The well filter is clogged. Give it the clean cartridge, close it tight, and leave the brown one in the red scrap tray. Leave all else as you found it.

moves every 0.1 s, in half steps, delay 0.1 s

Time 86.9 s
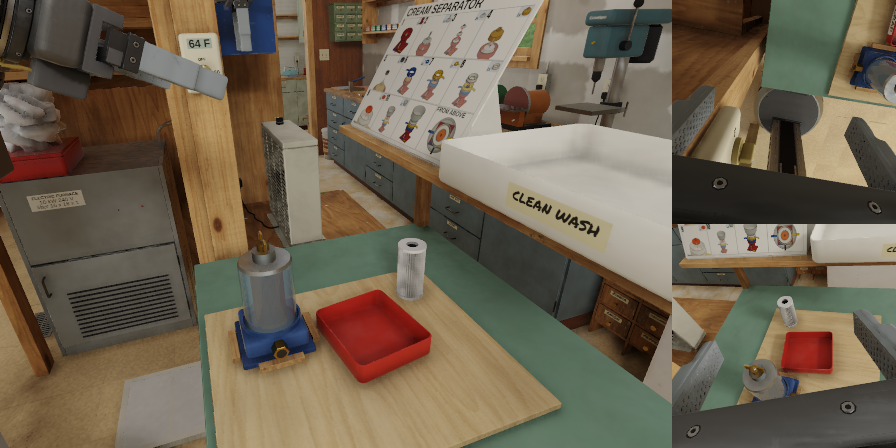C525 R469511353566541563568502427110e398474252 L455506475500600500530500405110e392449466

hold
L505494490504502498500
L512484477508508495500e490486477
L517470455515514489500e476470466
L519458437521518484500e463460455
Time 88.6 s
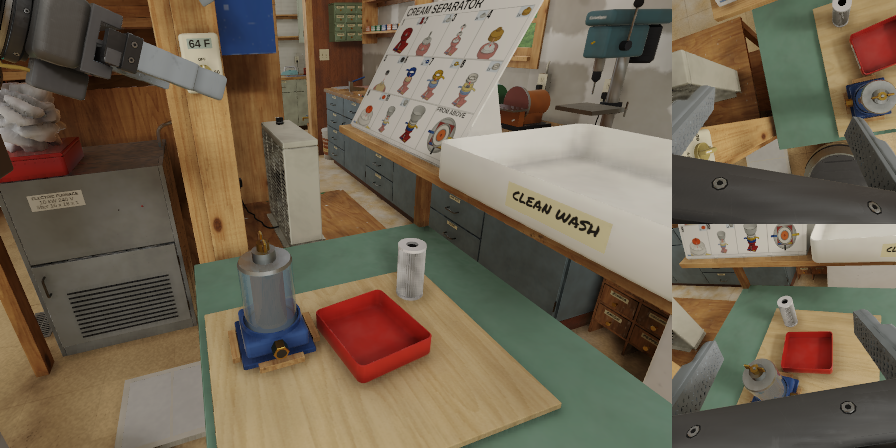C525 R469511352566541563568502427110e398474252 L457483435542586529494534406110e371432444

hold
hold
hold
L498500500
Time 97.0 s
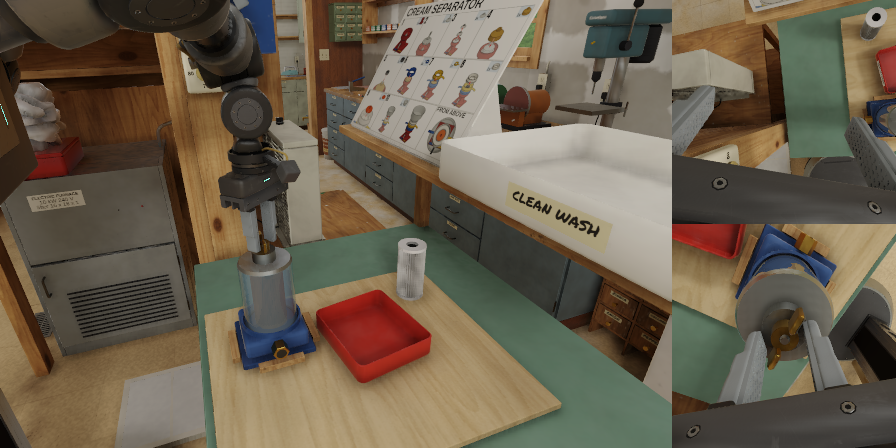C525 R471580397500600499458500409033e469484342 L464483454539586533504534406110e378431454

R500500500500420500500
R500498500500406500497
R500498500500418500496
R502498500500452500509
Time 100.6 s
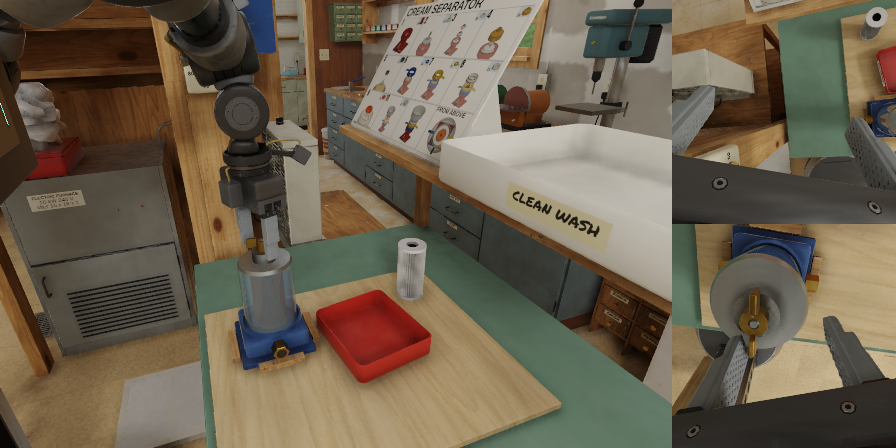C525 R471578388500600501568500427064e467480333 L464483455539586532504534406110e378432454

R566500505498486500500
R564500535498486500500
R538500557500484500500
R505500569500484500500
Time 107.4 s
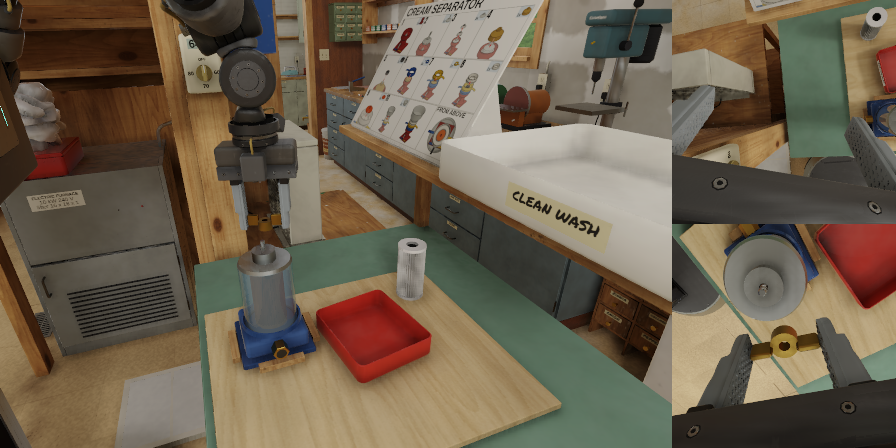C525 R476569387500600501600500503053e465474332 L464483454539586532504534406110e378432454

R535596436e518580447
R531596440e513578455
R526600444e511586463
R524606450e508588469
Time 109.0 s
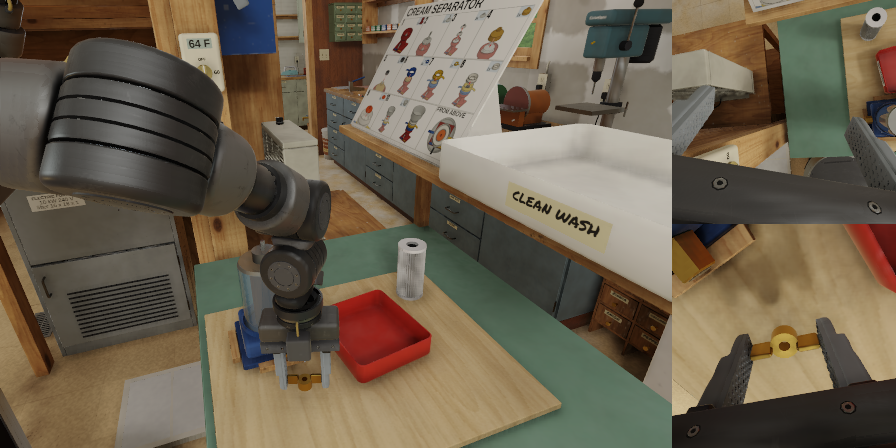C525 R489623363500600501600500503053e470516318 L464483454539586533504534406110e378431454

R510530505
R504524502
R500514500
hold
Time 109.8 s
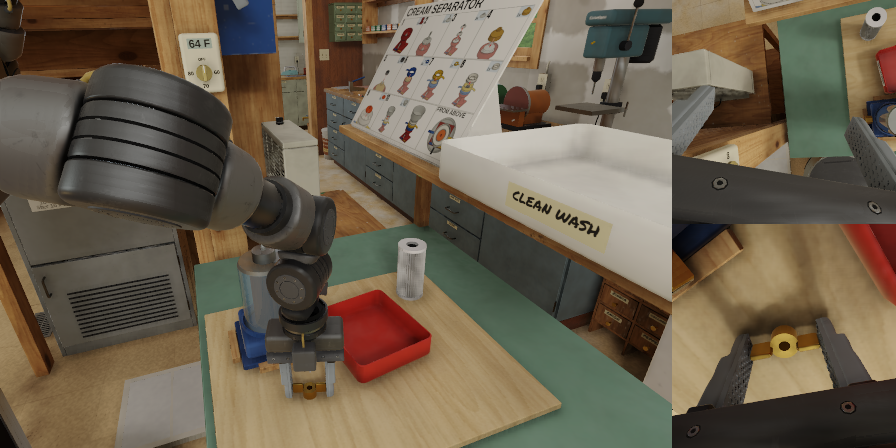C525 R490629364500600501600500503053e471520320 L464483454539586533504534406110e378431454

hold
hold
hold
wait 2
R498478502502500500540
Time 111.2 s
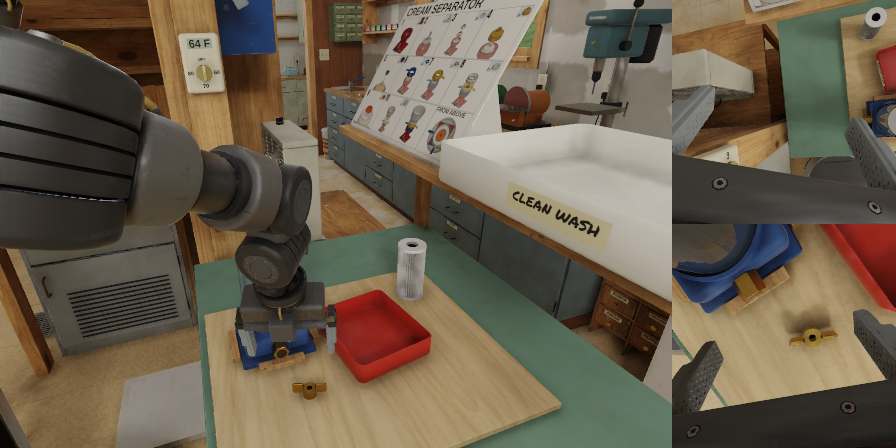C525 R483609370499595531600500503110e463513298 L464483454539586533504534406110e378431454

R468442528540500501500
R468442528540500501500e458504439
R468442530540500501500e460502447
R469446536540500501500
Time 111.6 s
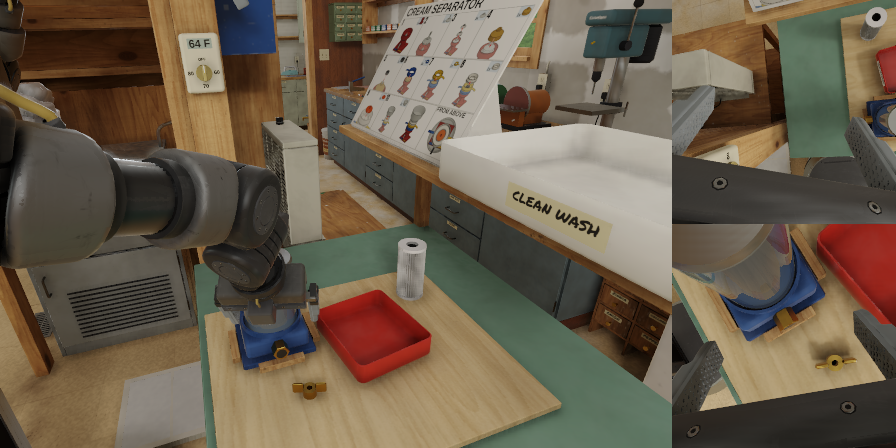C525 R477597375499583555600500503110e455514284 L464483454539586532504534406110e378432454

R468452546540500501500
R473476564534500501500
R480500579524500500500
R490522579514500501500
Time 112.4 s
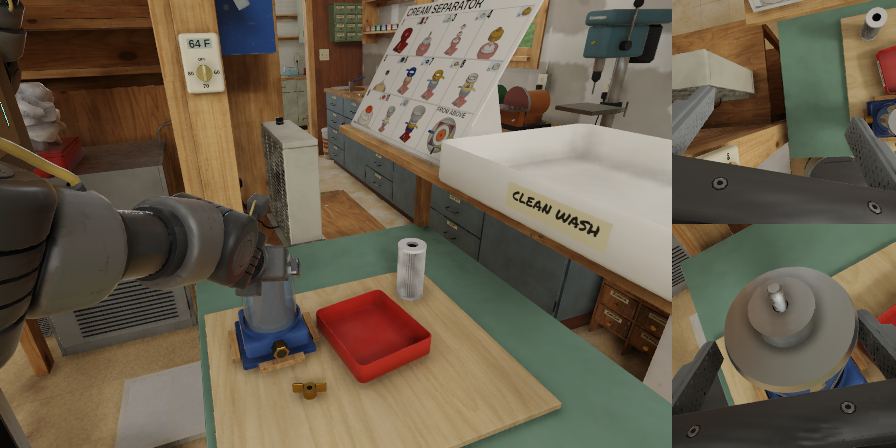C525 R469593398498562579600500503110e457523288 L464484455539586533504534406110e378432454

hold
hold
hold
R506500502
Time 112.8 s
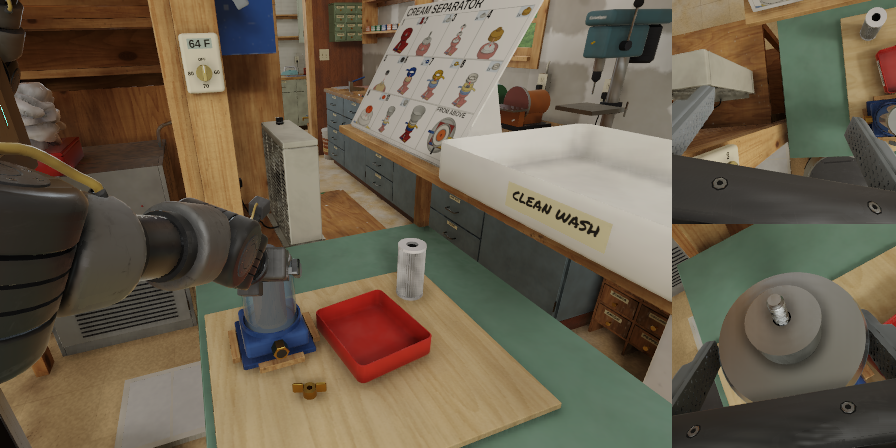C525 R469595400498562579600500503110e458524290 L464483454539586533504534406110e378432454

R512500505
R512500505
hold
hold
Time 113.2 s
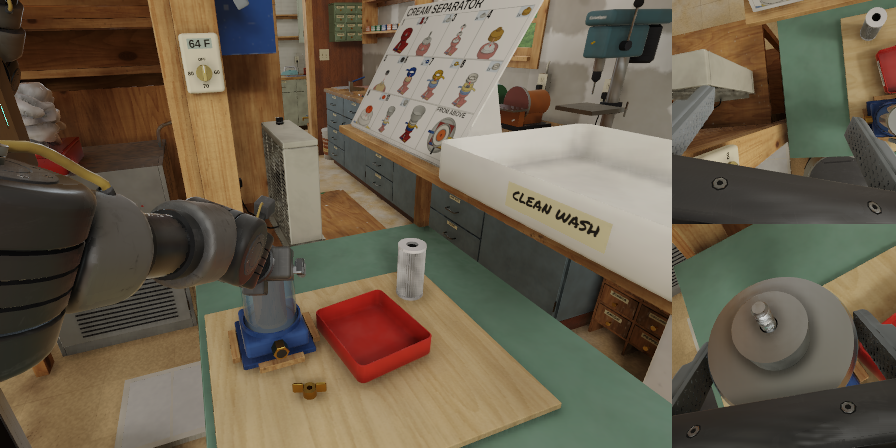C525 R471595400498562579600500503110e459524291 L464483454539586533504534406110e378432454

hold
R498500500500500500477
hold
hold
hold
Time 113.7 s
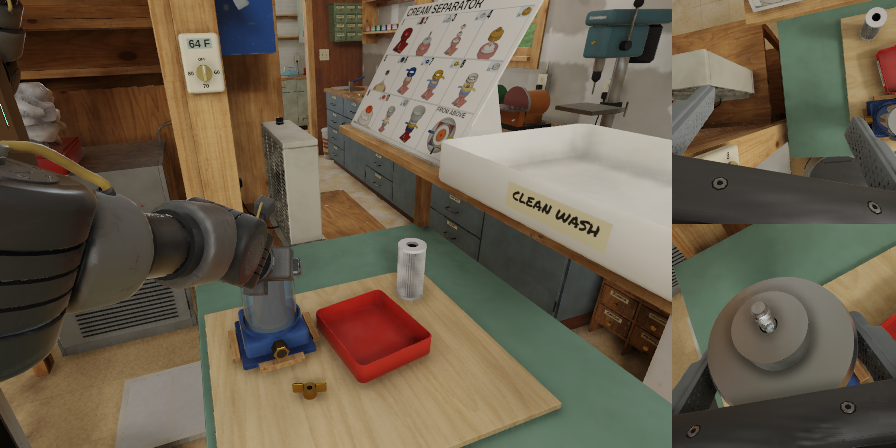C525 R471595400498562579600500503094e459524291 L464483454539586533504534406110e378432454

hold
hold
hold
R500500500500500500504
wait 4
R500480500
R500458500e500470494
R500426502
R498404500
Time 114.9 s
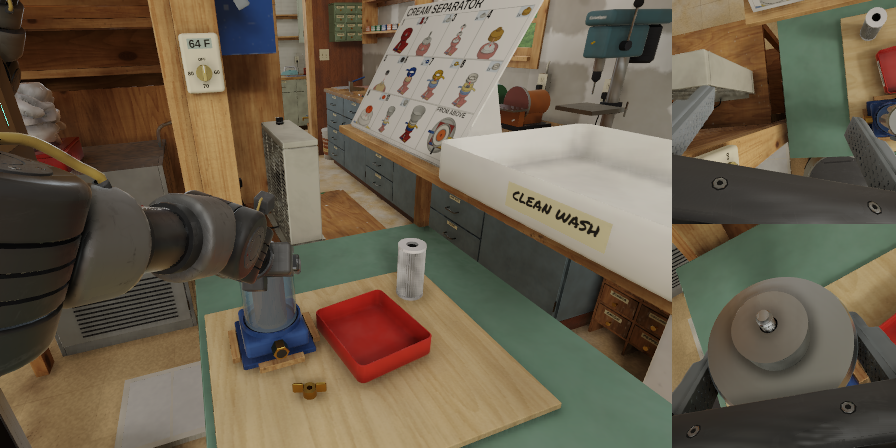C525 R471592400498562579600500503094e459522290 L464484454539586533504534406110e378432454

R498386502
R500380502
R502378500500508500500
R502380504500516500500e490438493
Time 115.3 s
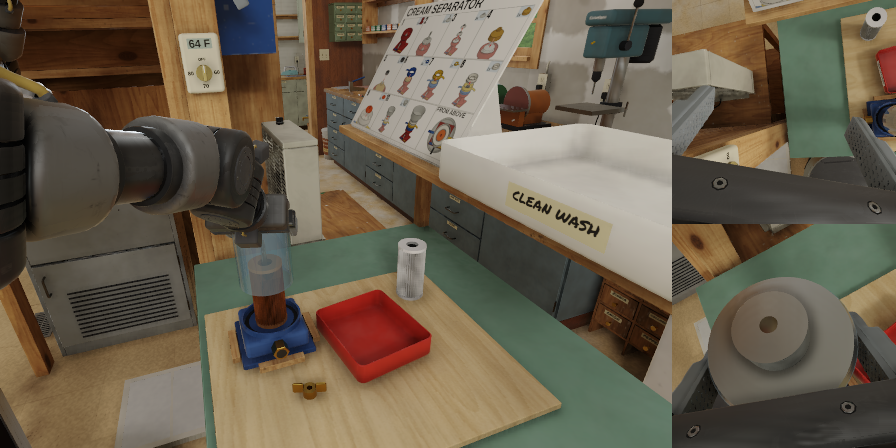C525 R471571400498562579600500503094e457512287 L464483454539586533504534406110e378432454

R500390528500524500500e505438514
R494408556500526498500e523440544
R487450587500528498500e544454582
R484492605500526500500e556472613
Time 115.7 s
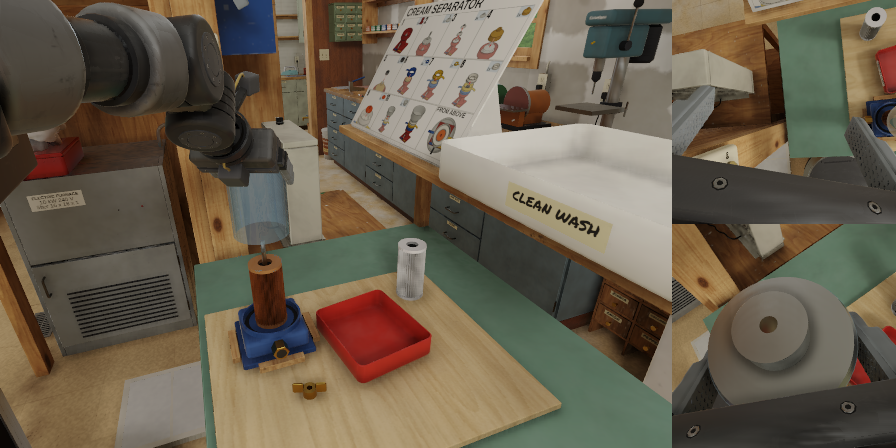C525 R470550405509562578599500489094e458500289 L464483454539586533504534406110e378431454

R484536603500526500500e557498625
R487564591502526500500e549522622
R488586575502526500500e541542619
R487598565500524500500
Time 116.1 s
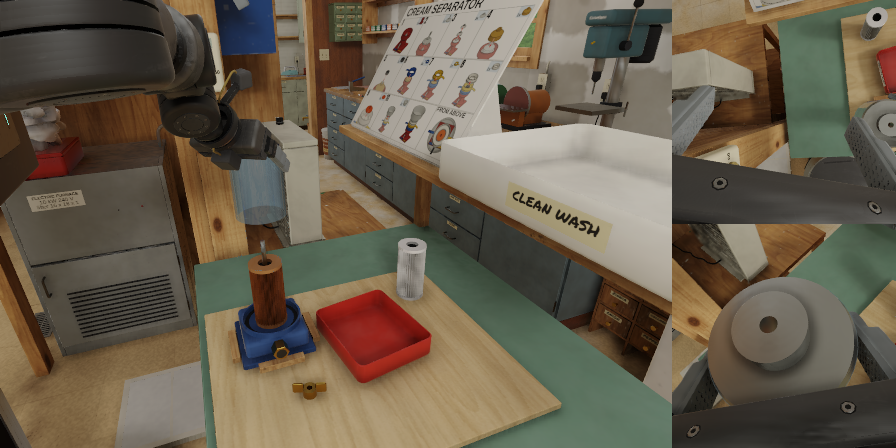C525 R467554425523562575596500471094e468498313 L464484455539586532504534406110e378432454

R490604557500524500500
R490608551500524500500
R492610548500524500500
R493610546500522500500e496590580
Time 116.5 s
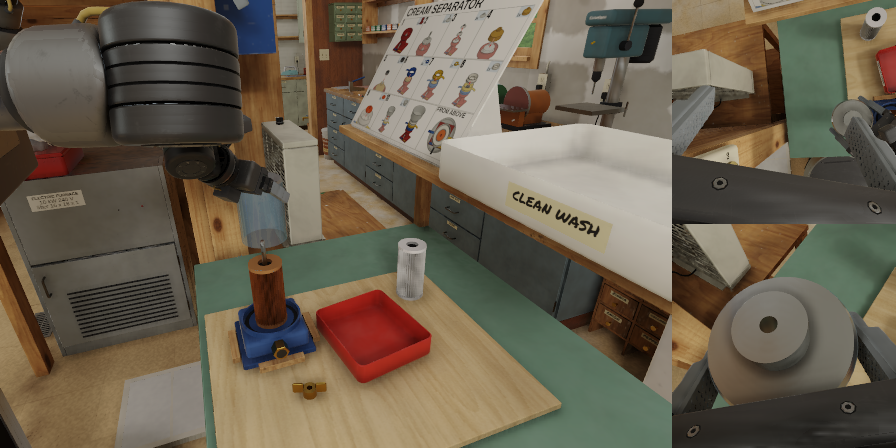C525 R465574437536562570589500455094e473511334 L464483454539586533504534406110e378432454

R493608542500522500500
R493598536500520500500
R494582524498516500500
R497560514498512500500
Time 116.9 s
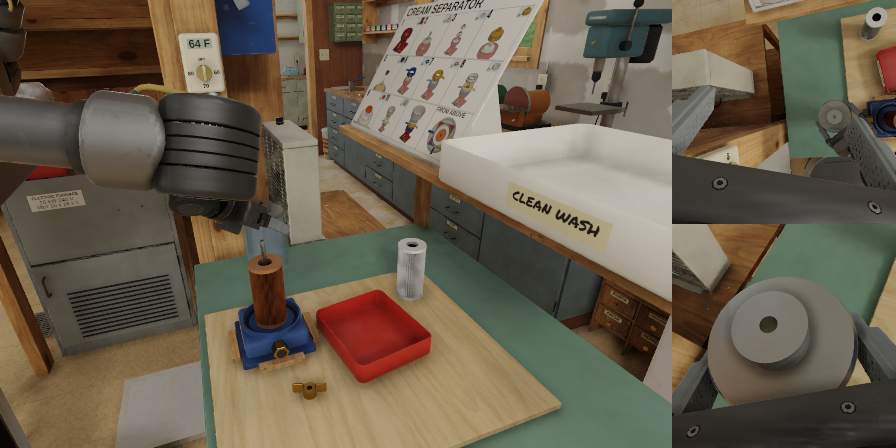C525 R464595446546562564582500442094e471529349 L464484454539586533504534406110e378432454

R498534504
hold
hold
hold
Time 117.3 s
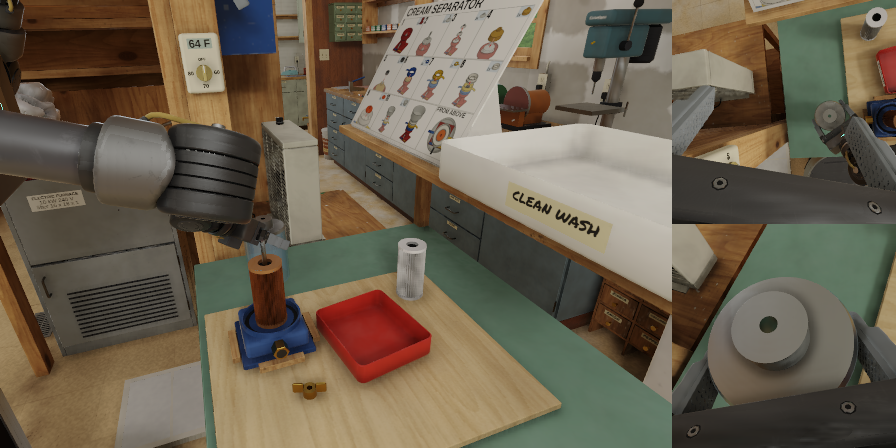C525 R464603448549562561578500438094e469535353 L464483454539586533504534406110e378432454

hold
R506510500
R510522503
R508526503
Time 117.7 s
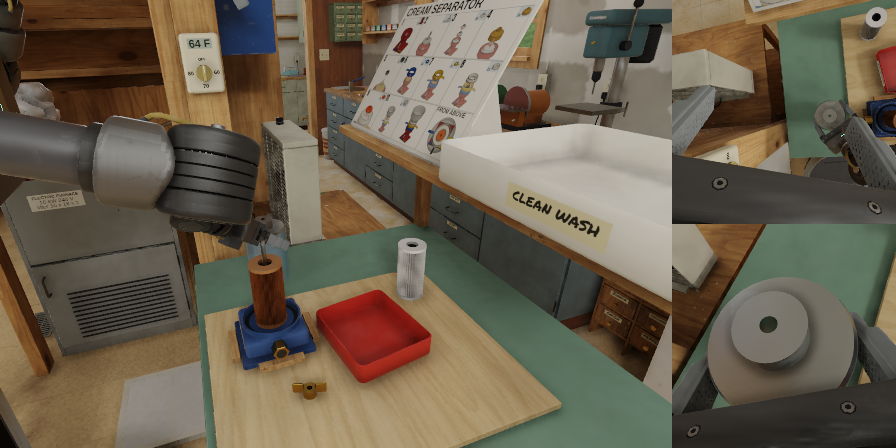C525 R464603448549562561578500438094e469535353 L464483454539586533504534406110e378432454

R502522500
R498518498
R498516498
hold
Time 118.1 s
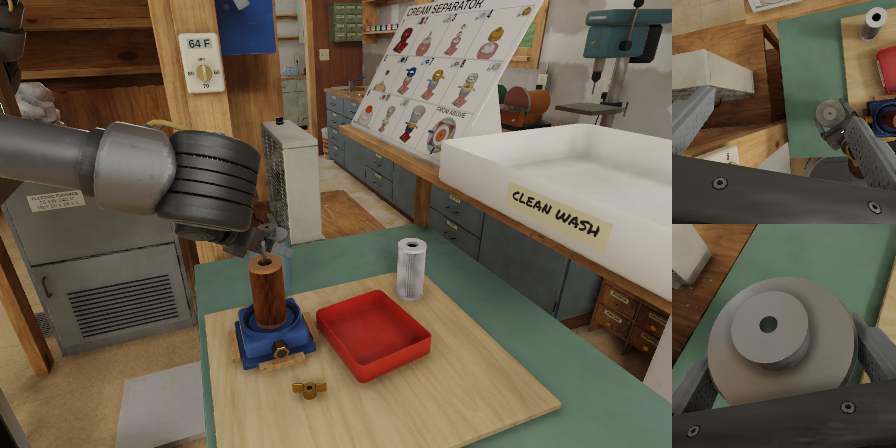C525 R465608448549562561578500438094e468537353 L464484454539586533504534406110e378432454

hold
hold
R498500500500500500516
hold
hold
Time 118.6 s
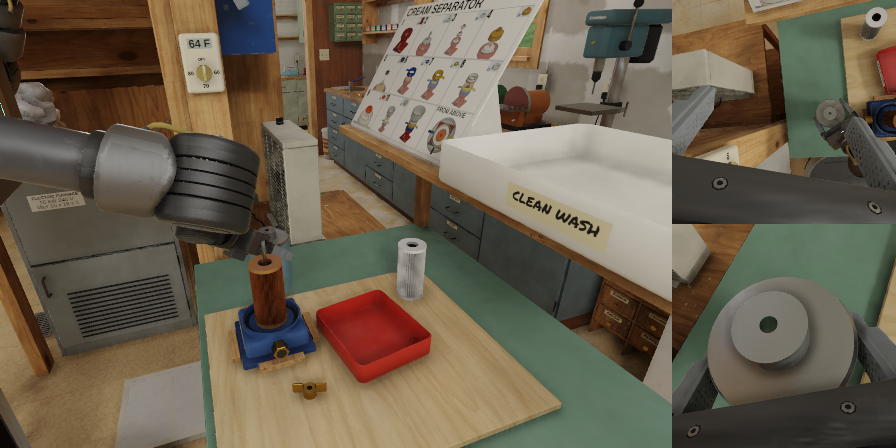C525 R465610448549562561578500438094e468538354 L464483454539586533504534406110e378432454

hold
hold
hold
R496478496
R493454489e507478488
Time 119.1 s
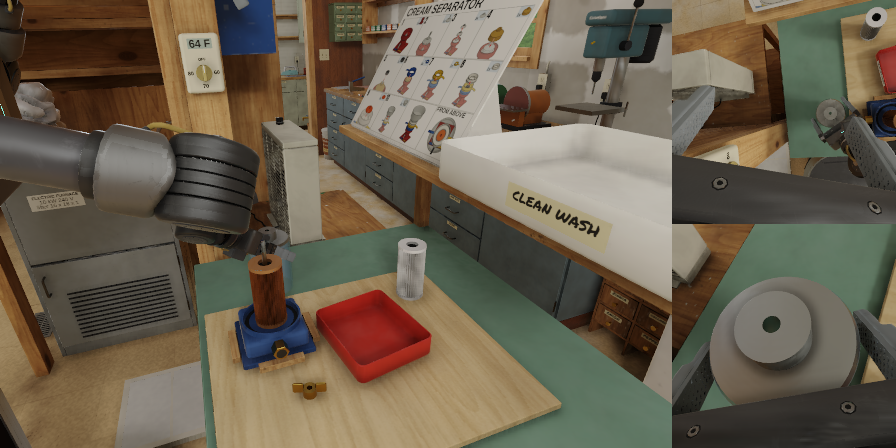C525 R465610448549562561578500438110e468538354 L464483454539586533504534406110e378432454

R489424481e513460483
R484406471500498500500e513450481
R485394459500492500500e514432469
R488394449500488500500e517420455
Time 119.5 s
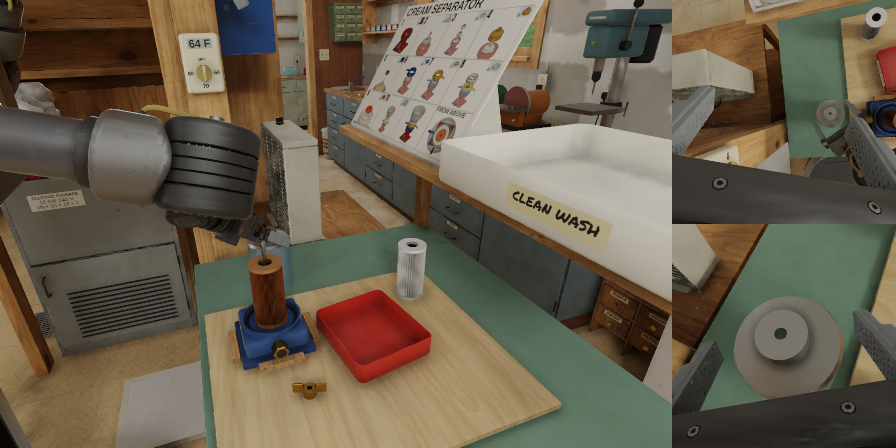C525 R463597445548562562579500438110e470531350 L464483454539586533504534406110e378431454

R495404431500482500500e510424415
R498420418500476500500e502448370
R505446404500468500500e481488322
R510470394502462500500e455514298
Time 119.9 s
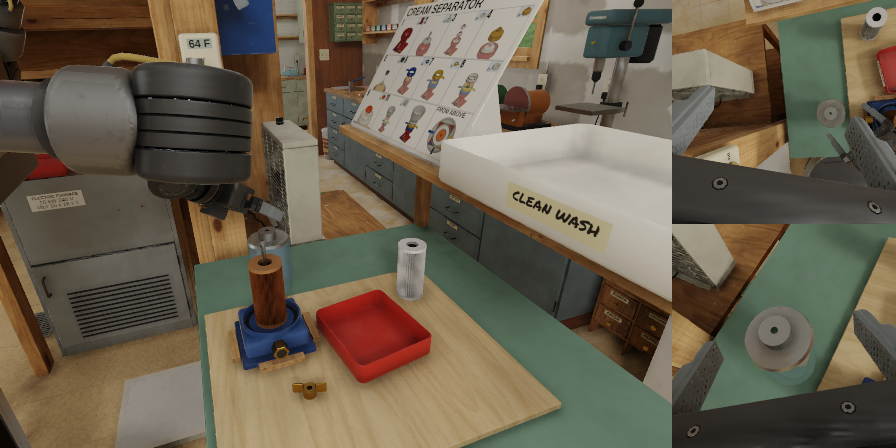C525 R461578432541562567585500448110e472518334 L464484455539586532504534406110e378431454

R516496391502458500500e435528301
R520512395504456500500e425518330
R521524401504456500500
R519534409504458498500
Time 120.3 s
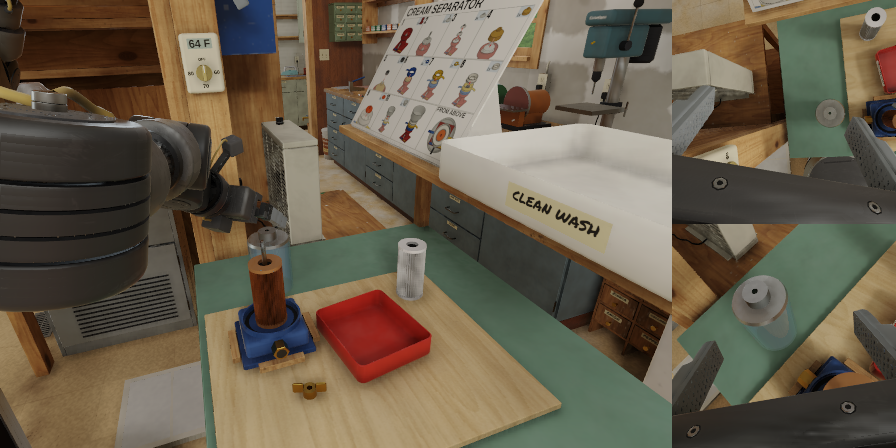C525 R465576411521561576596500473110e463521297 L464483454539586533504534406110e378432454

R518554427502462498500
R516572451502468500500
R509578489500480502500
R502576520500490502500
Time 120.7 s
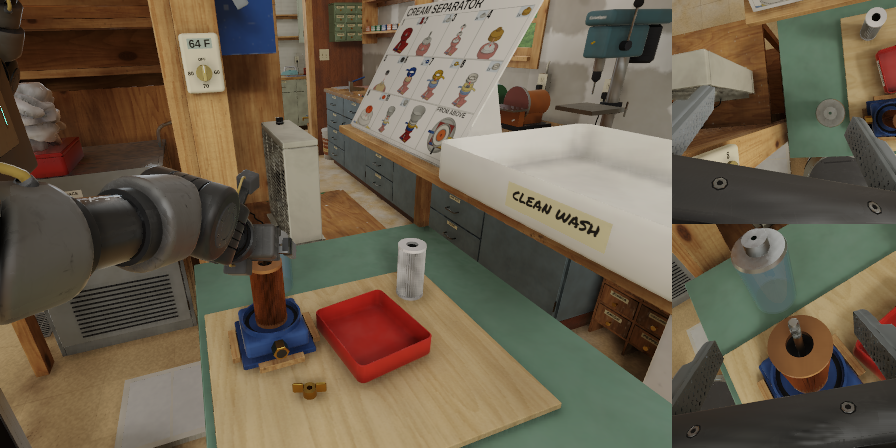C525 R469585396501560580600499499110e453524283 L464483454539586533504534406110e378432454

R499558534500498500500
R500540528
R499520514
hold
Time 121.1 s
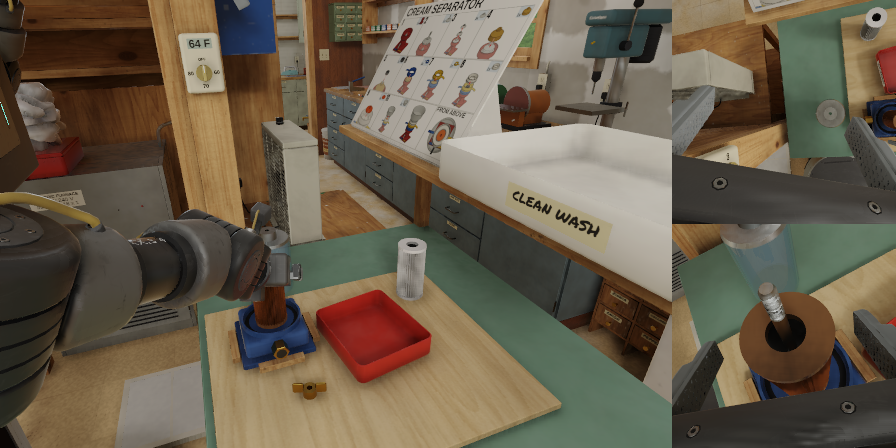C525 R469598401497560580600500503110e456531289 L464484454539586533504534406110e378432454

hold
hold
hold
R508500505
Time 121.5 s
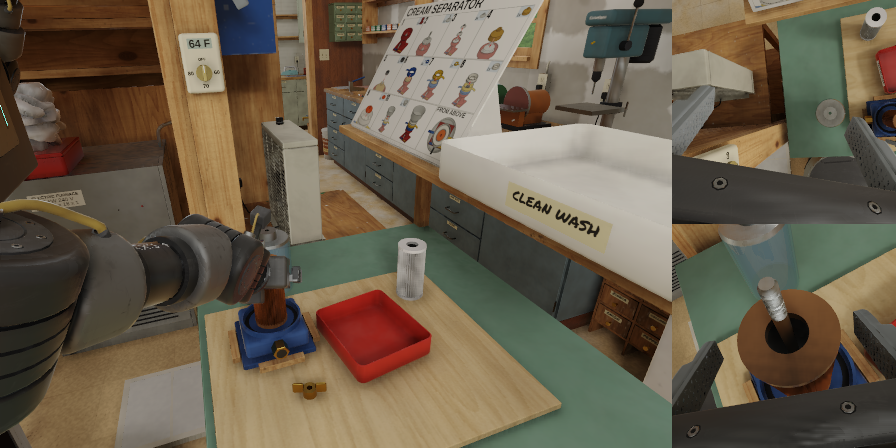C525 R469599401498560580600500503110e456531289 L464483454539586533504534406110e378432454

R512500507
R510500505
hold
hold
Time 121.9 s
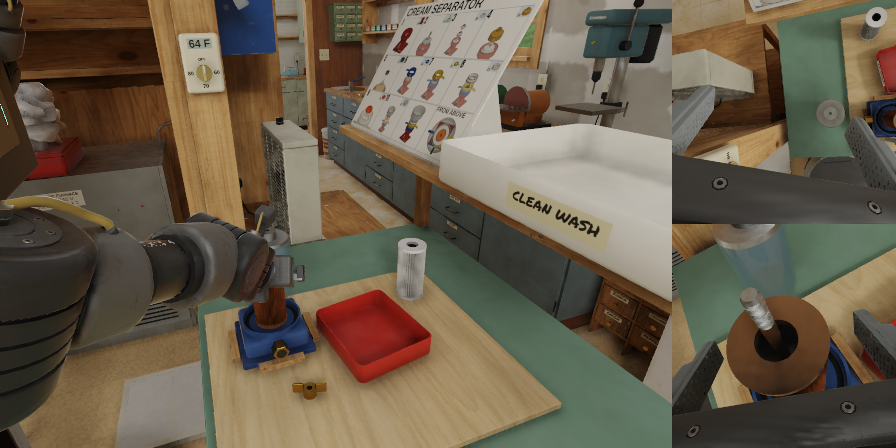C525 R471599402498560580600500503110e457532290 L464483454539586533504534406110e378432454

hold
hold
R500498502500500500460
R500500502500500500460
R500500500500500500460
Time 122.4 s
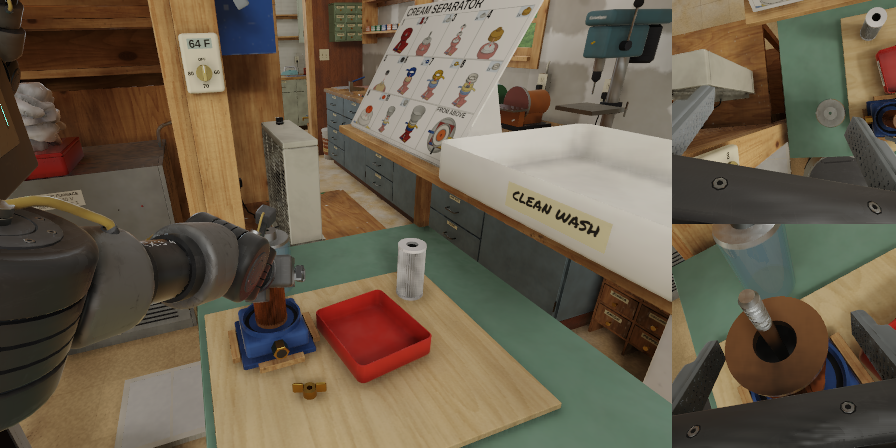C525 R471598402498560580600500503099e457532290 L464483454539586533504534406110e378432454

R500500500500500500461
hold
hold
hold
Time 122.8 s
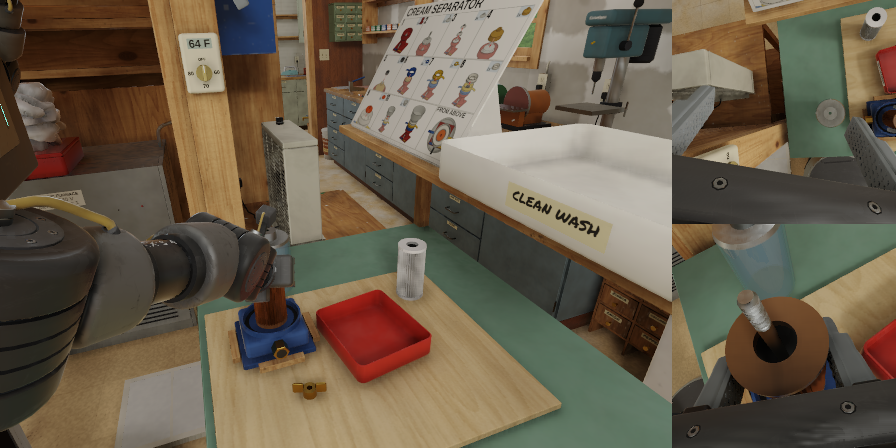C525 R471599402498560580600500503057e457532291 L464483454539586533504534406110e378432454

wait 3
R498482500
R498460500
R500432500e503458490
R500410500
R500394500
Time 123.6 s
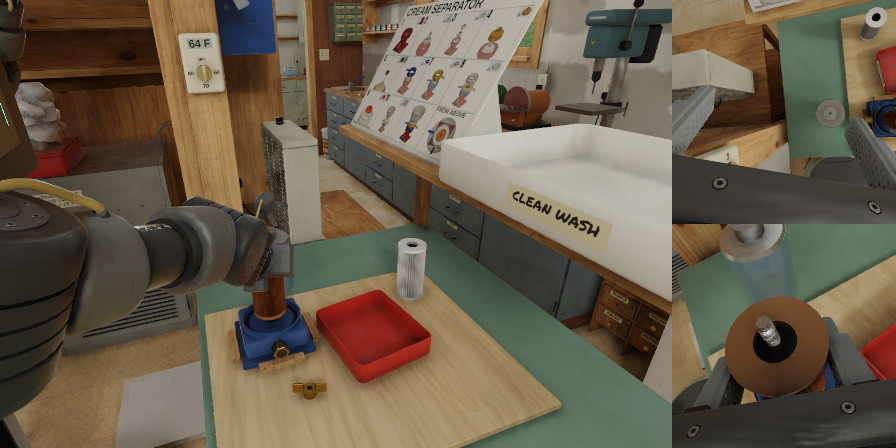C525 R471592402498560580600500503057e457528289 L464484454539586533504534406110e378432454

R500386502
R500382500
R500382500
R502382500500510500500
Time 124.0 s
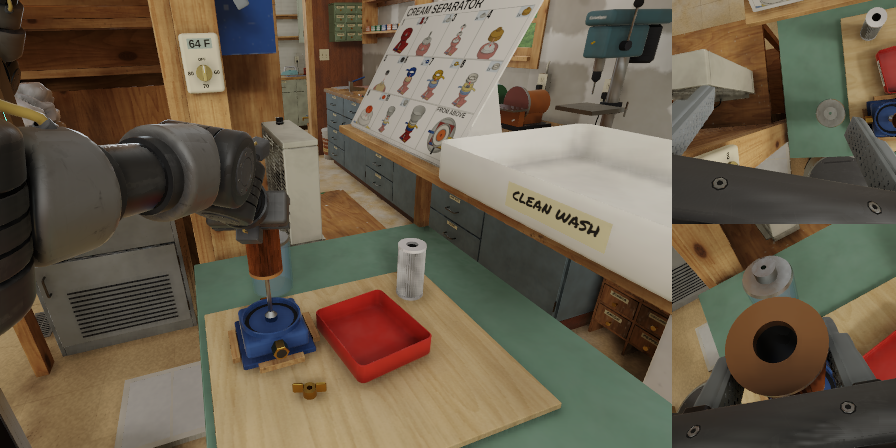C525 R471570402498560580600500503057e457517286 L464483454539586533504534406110e378432454

R506390500500522500500e494444494
R518420497500532500500e494454496 Le500498500
R535460495500538500500
R553506490500540500500
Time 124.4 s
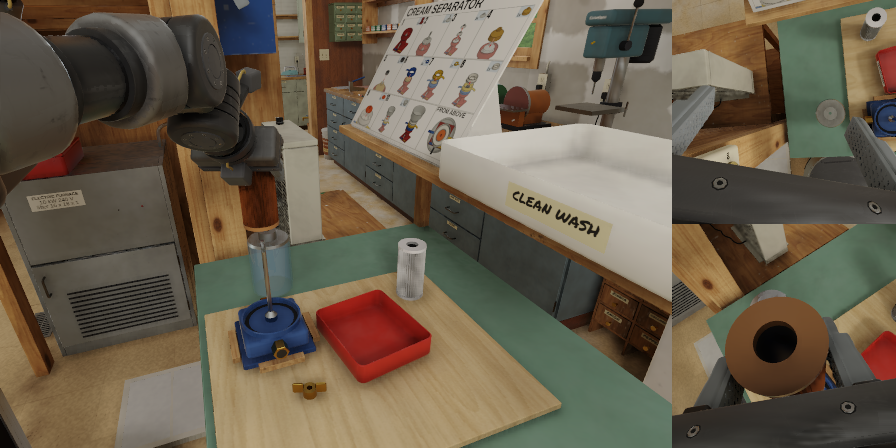C525 R472549402508560580600500490057e456506285 L464483454539586533504534406110e378431455

R567534487500540500500
R573558483500540500500
R574568481500540500500
R574572479500540498500
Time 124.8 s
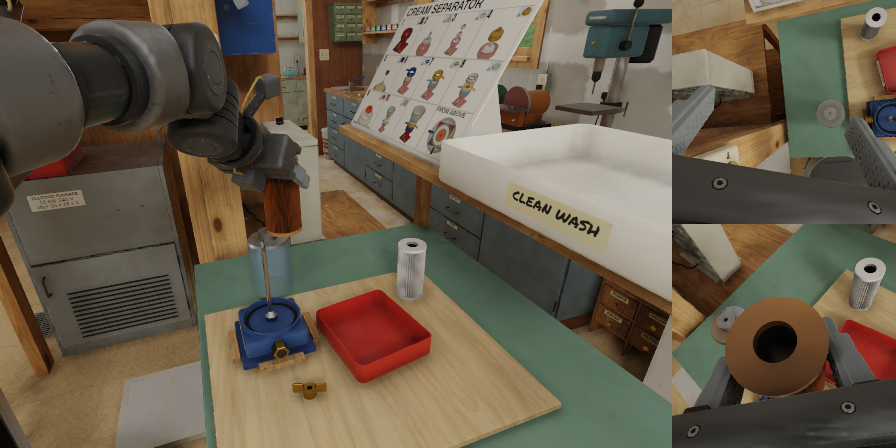C525 R485554399529560575593500463057e456509286 L464483454539586533504534406110e378431454

R576576480500540498500
R578580478500540500500e512538523
R578584478500540500500e514540527
R580586476498542500500e518540533
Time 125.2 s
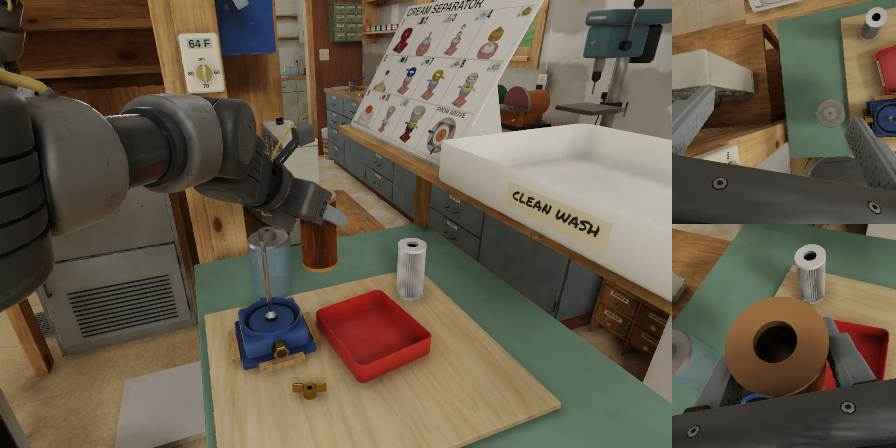C525 R500569396548560564580500440057e458516289 L464483454539586533504534406110e378431454

R578588478498540500500e517548539
R574584479500538498500e515548539
R566578479500534498500
R552560482500528498500
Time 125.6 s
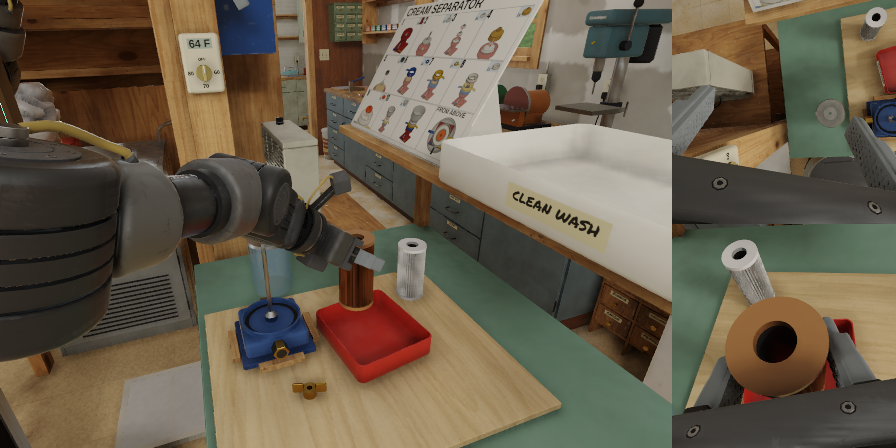C525 R516586392564560549561500420057e461525296 L464484454539586533504534406110e378432454

R537544487500520500500
R519524493
hold
hold
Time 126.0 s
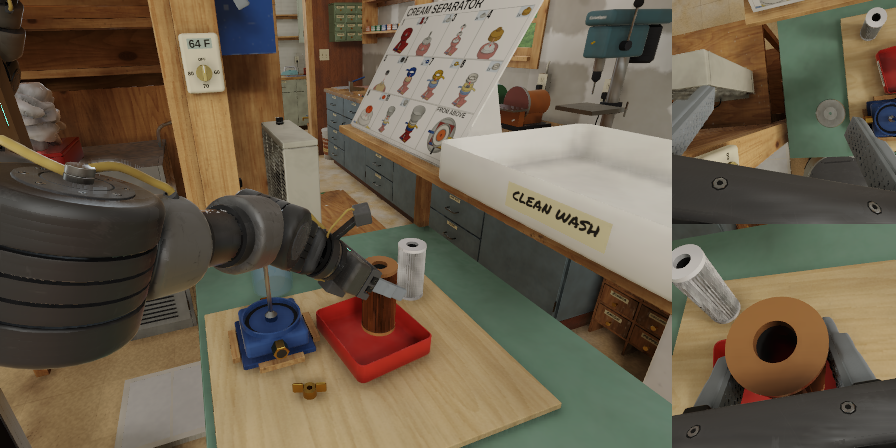C525 R524595389570560539548500412057e463531301 L464483454539586533504534406110e378432454

hold
hold
R506514504
R512528507
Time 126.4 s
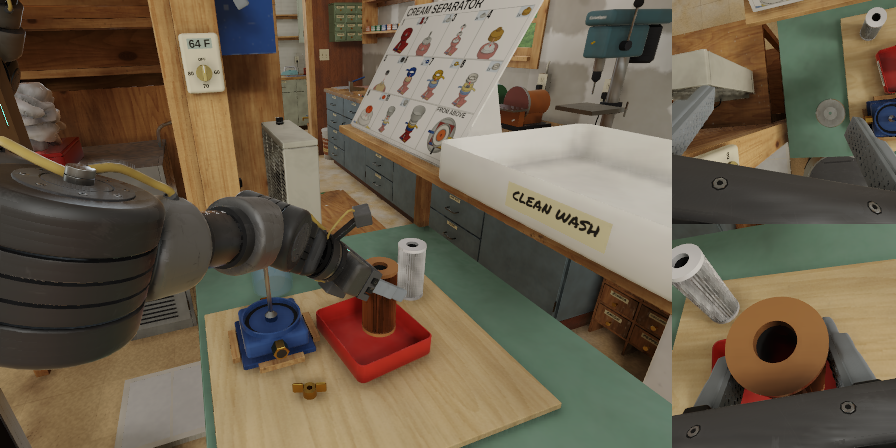C525 R524595389570560539548500412057e463531301 L464483454539586533504534406110e378432454

R510544505
R504548500
R498544500
R498530500
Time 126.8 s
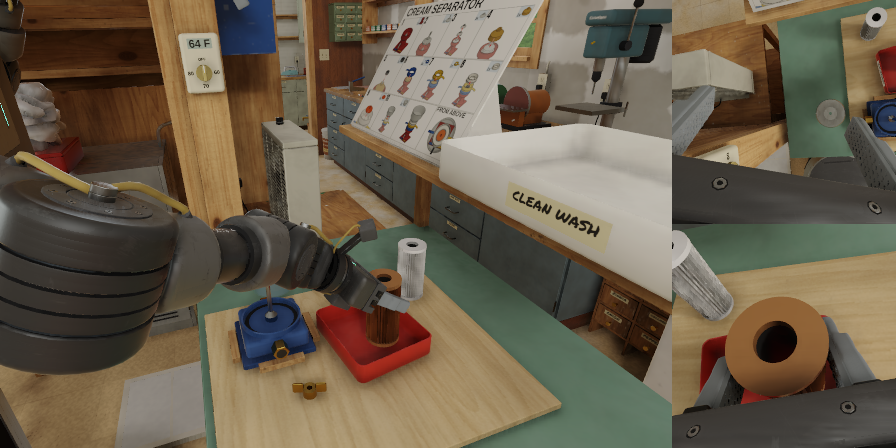C525 R526603390570560539548500412057e463535304 L464484454539586533504534406110e378432454

R498522500
R498518500
hold
R500504500
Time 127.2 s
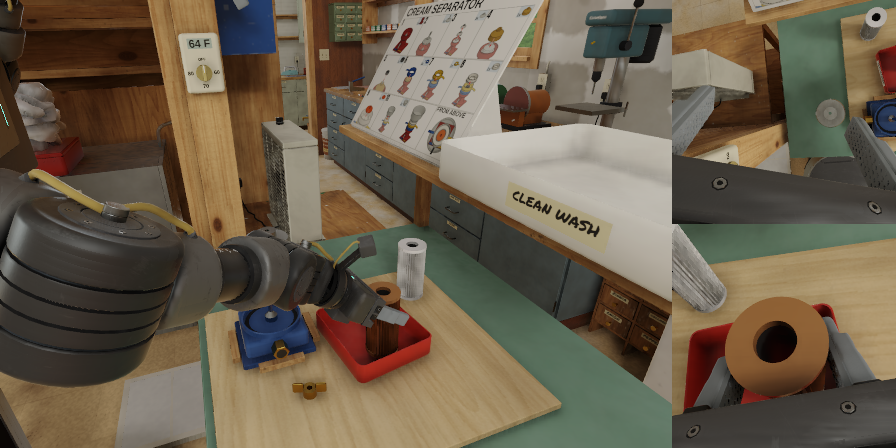C525 R526609390570560539549500413057e462538305 L464483454539586533504534406110e378432454

hold
hold
hold
R500500500500500500525
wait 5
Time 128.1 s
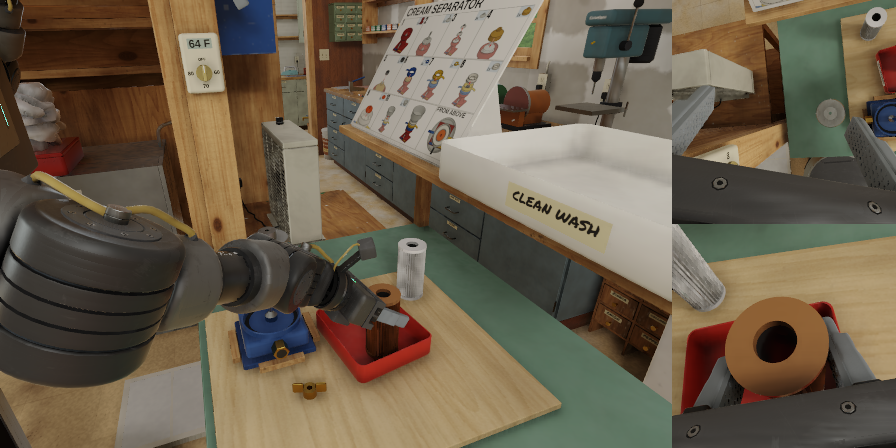C525 R526609390570560539548500413057e462539305 L464483454539586533504534406110e378432454

hold
hold
hold
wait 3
R494480498
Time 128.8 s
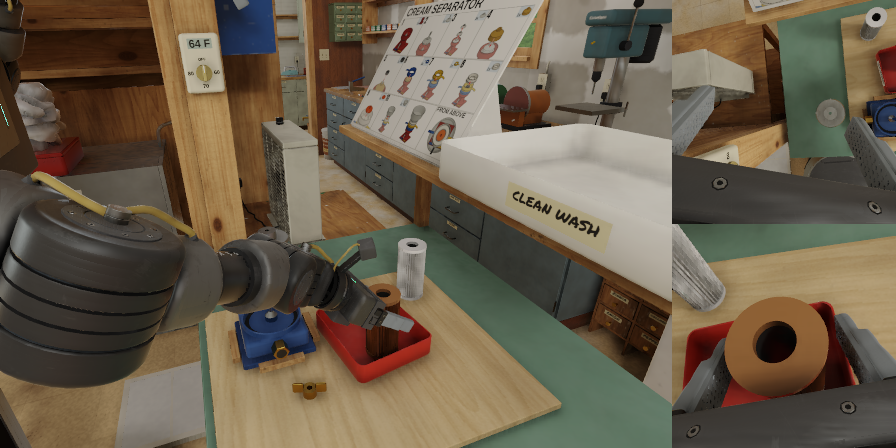C525 R526609390570560539548500413082e462539305 L464483454539586533504534406110e378432454

R488456495
R484428497
R482410505e505450484
R484402521e514442503
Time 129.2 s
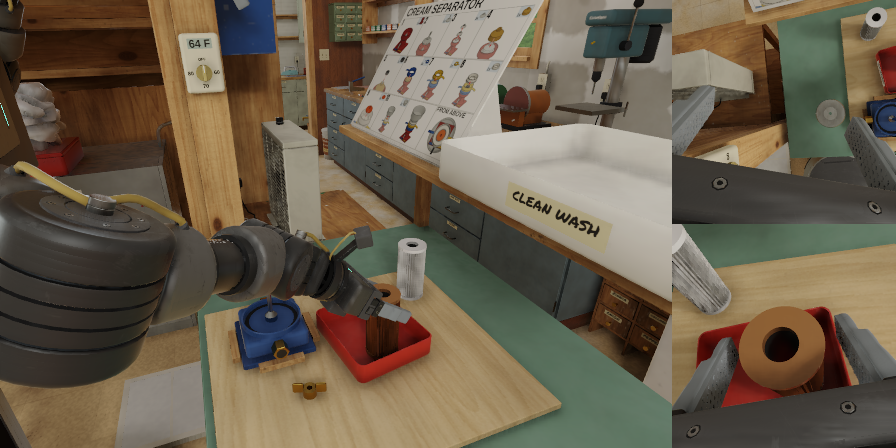C525 R524602389570560539548500413082e462535302 L464484454539586533504534406110e378432454

R491406543e522448524
R503432572500500498500
R515464593
R526498606500498498500
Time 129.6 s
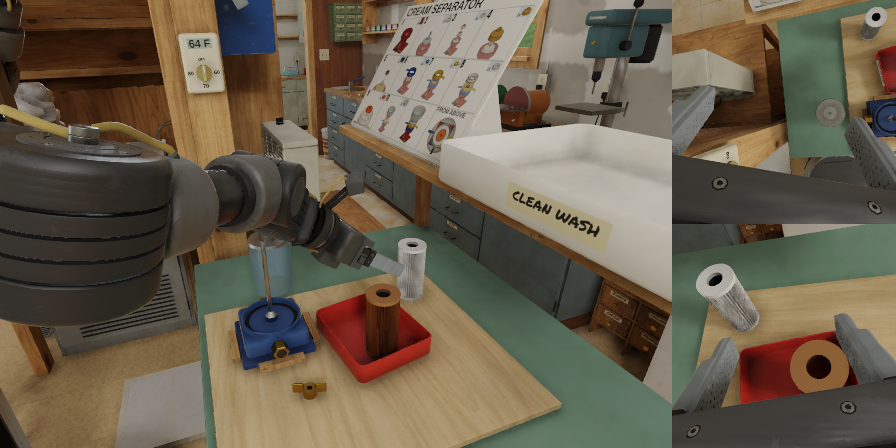C525 R522584396571559539549500413082e466526306 L464483454539586533504534406110e378432454

R530520607
R529536594
R526536582
R519532562502498498500
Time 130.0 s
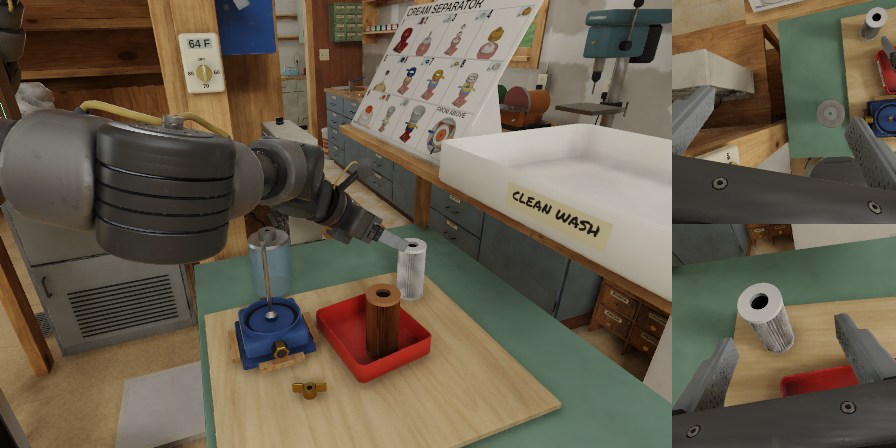C525 R527587417571559540549500413082e470529326 L464484454539586533504534406110e378432454

R513524543
R508516523
hold
hold
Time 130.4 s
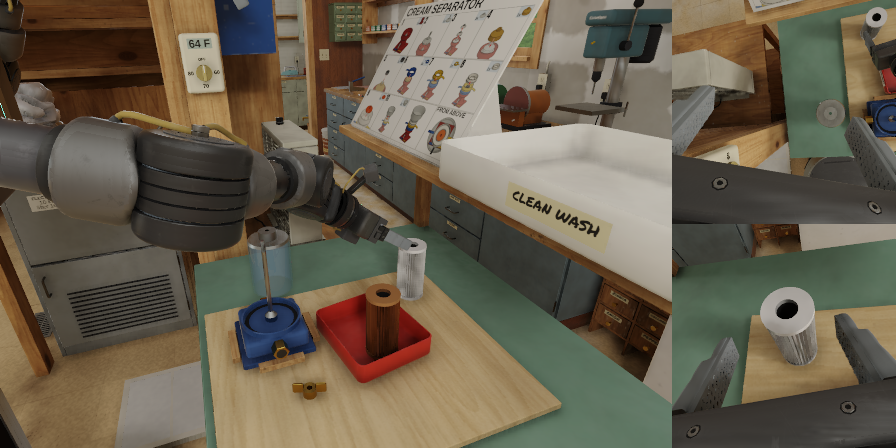C525 R530592427571558541550500413082e470532336 L464483454539586533504534406110e378432454

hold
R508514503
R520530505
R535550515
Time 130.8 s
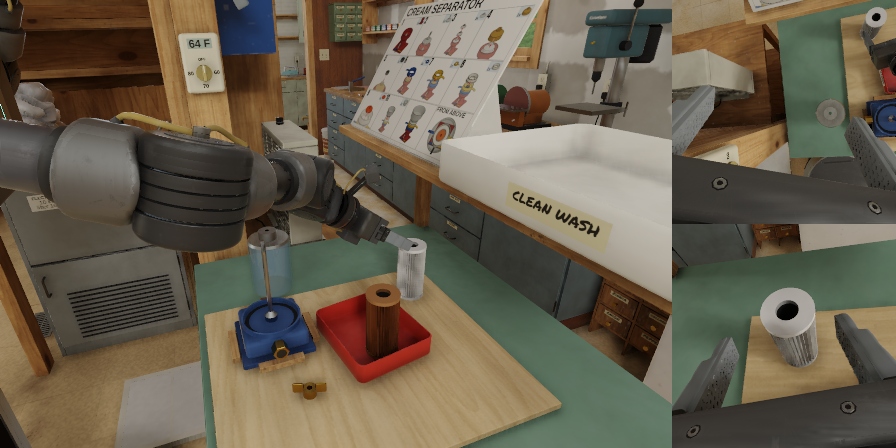C525 R531593427571558541550500413082e470533337 L464483454539586533504534406110e378432454

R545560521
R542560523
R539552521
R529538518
